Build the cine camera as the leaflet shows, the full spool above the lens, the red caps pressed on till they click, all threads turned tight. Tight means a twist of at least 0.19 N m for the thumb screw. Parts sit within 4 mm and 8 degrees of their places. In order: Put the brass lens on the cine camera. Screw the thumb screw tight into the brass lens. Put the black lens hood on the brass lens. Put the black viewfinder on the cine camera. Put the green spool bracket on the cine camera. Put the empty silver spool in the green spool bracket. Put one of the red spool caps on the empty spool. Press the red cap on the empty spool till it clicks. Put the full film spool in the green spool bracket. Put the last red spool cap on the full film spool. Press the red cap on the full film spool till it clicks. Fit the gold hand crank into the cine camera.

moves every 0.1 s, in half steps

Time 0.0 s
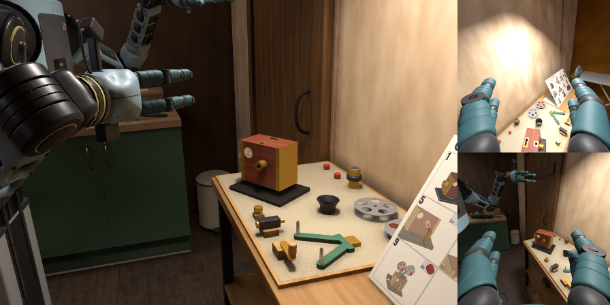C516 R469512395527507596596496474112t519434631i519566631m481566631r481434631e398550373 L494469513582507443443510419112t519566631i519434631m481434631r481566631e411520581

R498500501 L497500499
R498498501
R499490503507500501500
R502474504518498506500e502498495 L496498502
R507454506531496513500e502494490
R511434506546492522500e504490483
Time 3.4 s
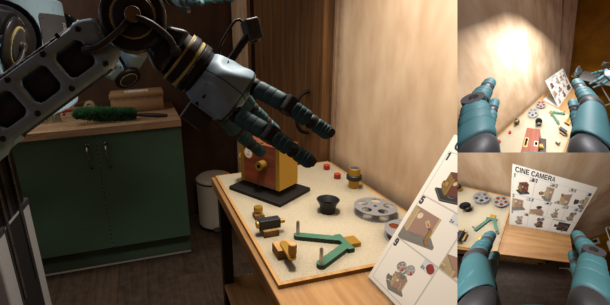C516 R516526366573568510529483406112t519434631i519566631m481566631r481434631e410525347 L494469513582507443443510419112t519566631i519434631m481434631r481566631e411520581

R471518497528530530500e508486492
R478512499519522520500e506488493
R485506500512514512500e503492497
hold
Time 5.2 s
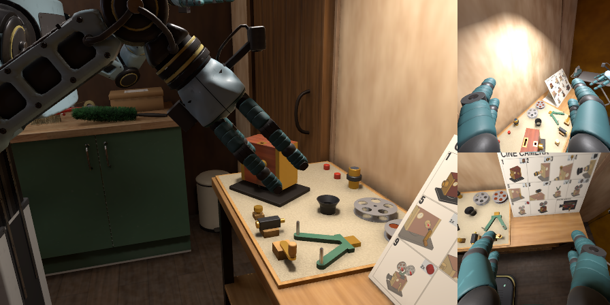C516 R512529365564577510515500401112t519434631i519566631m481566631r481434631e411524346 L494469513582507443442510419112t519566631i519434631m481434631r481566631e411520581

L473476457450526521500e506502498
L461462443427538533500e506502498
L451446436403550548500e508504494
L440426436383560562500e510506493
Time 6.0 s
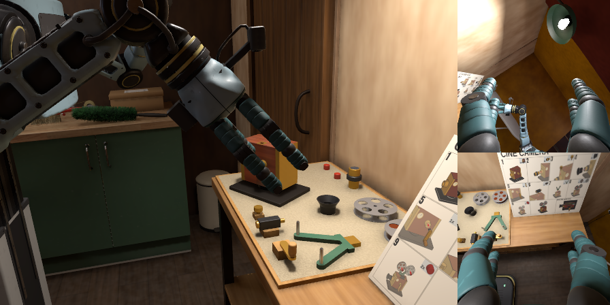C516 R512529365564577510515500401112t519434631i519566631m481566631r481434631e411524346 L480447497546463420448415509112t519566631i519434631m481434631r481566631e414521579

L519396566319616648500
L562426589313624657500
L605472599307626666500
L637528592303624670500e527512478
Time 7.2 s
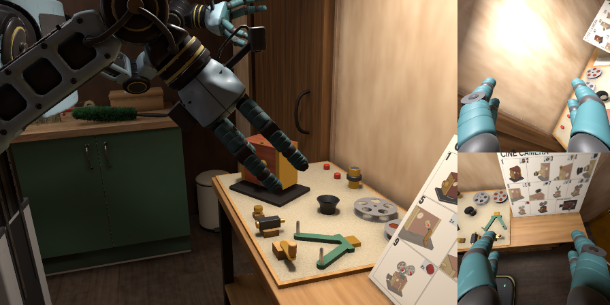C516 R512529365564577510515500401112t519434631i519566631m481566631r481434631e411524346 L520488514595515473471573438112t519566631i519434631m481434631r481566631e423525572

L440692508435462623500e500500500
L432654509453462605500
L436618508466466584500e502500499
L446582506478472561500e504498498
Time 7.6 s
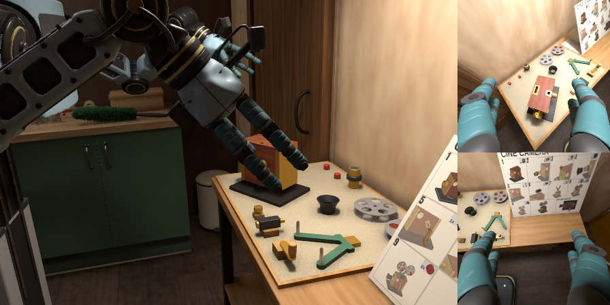C516 R512529365564577510515500401112t519434631i519566631m481566631r481434631e411524346 L510522515570566475456513411112t519566631i519434631m481434631r481566631e422525572

L463550505487482540500
L478524505494490522500
hold
hold
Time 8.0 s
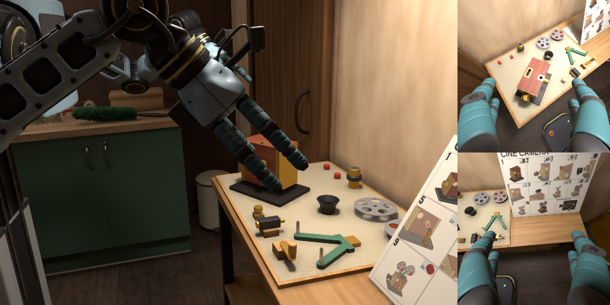C516 R512529365564577510515500401112t519434631i519566631m481566631r481434631e411524346 L505528516560577476463500407112t519566631i519434631m481434631r481566631e422525572

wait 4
L496498502
L494498502
hold
hold
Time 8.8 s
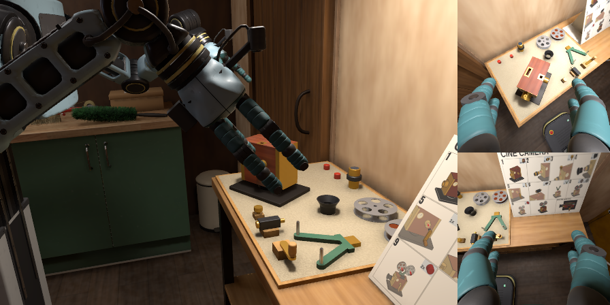C516 R512529365564577510515500401112t519434631i519566631m481566631r481434631e411524346 L505528516559577476463500407112t519566631i519434631m481434631r481566631e422525572

hold
hold
B505495502
B514487504
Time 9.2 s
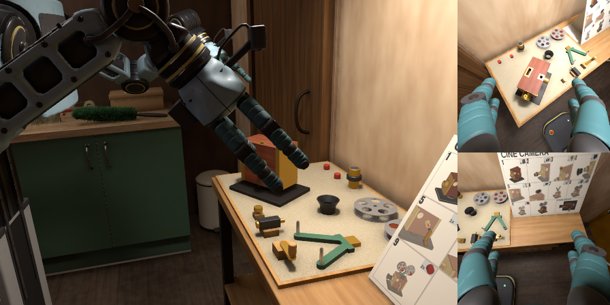C516 R512528365564576510515500401112t519434631i519566631m481566631r481434631e412524346 L505528516560577476463500407112t519566631i519434631m481434631r481566631e422525572

B526476508
B535468510
B542461512
B546458513
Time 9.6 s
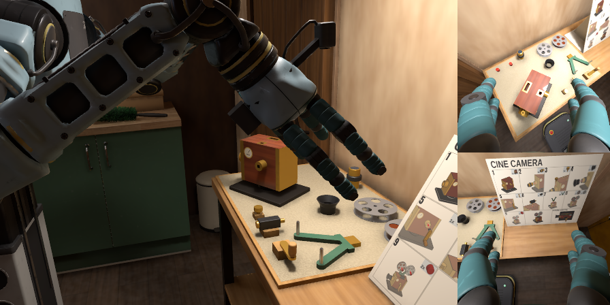C516 R533529357563577512518500402112t519434631i519566631m481566631r481434631e430524337 L521528508560577478466500406112t519566631i519434631m481434631r481566631e434525563

B548456514
B546458514
B542461513
R493496503 B536467511
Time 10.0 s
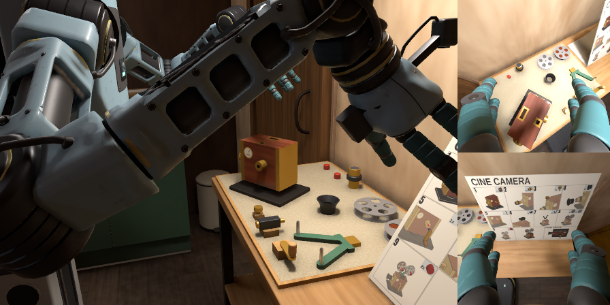C516 R555529350563577514521500402112t519434631i519566631m481566631r481434631e456524325 L538529500561577480469500405112t519566631i519434631m481434631r481566631e451525551

B528475508
B518484505
hold
hold
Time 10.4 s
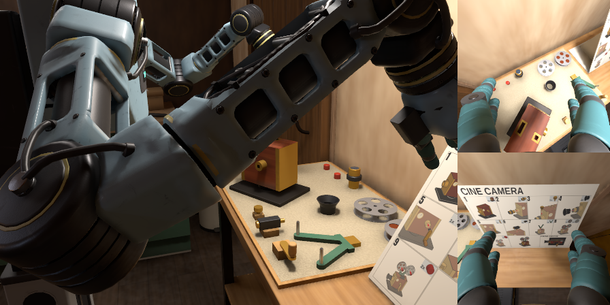C516 R567529347562577515523500403112t519434631i519566631m481566631r481434631e467524320 L547529496561577481471500404112t519566631i519434631m481434631r481566631e459525546

hold
hold
hold
hold
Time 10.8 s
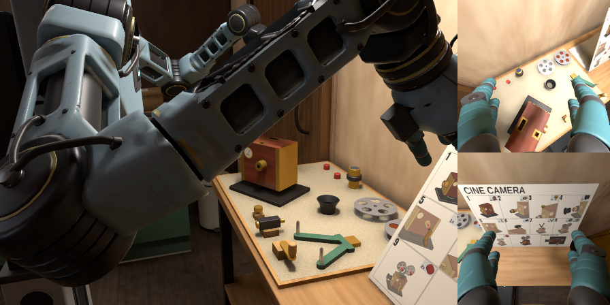C516 R566529347563577515523500403112t519434631i519566631m481566631r481434631e467524320 L546528497561577481471500404112t519566631i519434631m481434631r481566631e459525546

hold
hold
hold
hold
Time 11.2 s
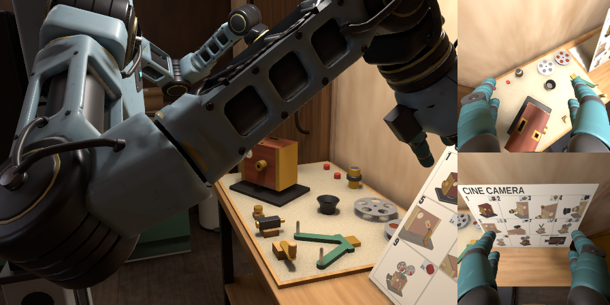C516 R566529347563577515523500403112t519434631i519566631m481566631r481434631e467524320 L546528497561577481471500404112t519566631i519434631m481434631r481566631e459525546

hold
hold
R494504511497490499500t500507500i500493500m500493500r500507500 L493496525500496500500
R487508525495480498500t500512500i500488500m500488500r500512500 L485490556500494500500
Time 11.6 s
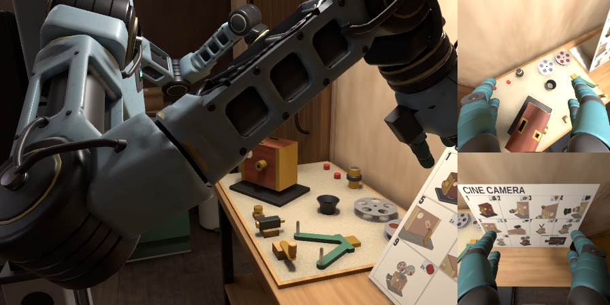C516 R566529347562577515524500403112t519435631i519565631m481565631r481435631e467524320 L546528497561577481471500404112t519566631i519434631m481434631r481566631e459525546

R477516544491462495500t500512500 L473484600500488500500
R472524562488450492500t500511500i500489500m500489500r500511500 L464482637500482500500
R468530574485438491500t500511500i500489500m500489500r500511500 L457492661500474500500
R467534581483432490500t500511500i500489500m500489500r500511500 L457506675500464500500
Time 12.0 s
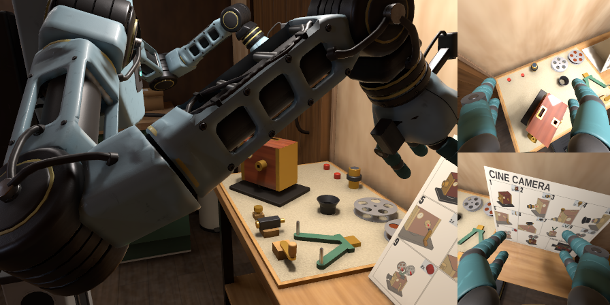C516 R562533357559576527550492414081t519452631i519549632m481550632r481450631e465526321 L541526519563577488482499402112t519566631i519434631m481434631r481566631e447521554

R468534583483428490500t500511500i500489500m500489500r500511500 L457532675502454499500
R465536582483428492500t500511500i500489500m500489500r500511500 L460552667502446499500
R467536581483428492500t500511500i500489500m500489500r500511500 L462562646502446499500
R467536581483428492500t500511500i500489500m500489500r500511500e511484491 L469558622503450501500e436472508
